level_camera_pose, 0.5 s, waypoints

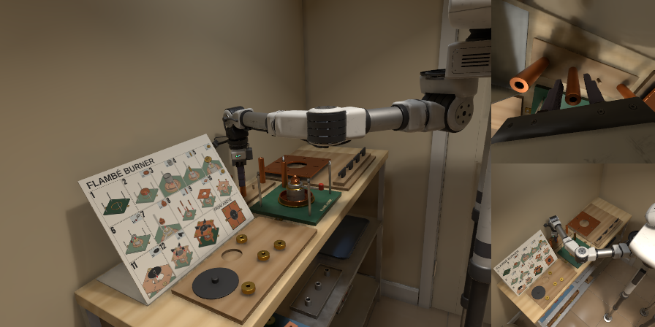R -52 410 1069, 0 100 0, 1 0 100, 40. Base. Camera 482, -3 31 95, 100 10 0
R487602517500600500501500600040 B500500500

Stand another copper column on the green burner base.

R487600517500600500501500600000
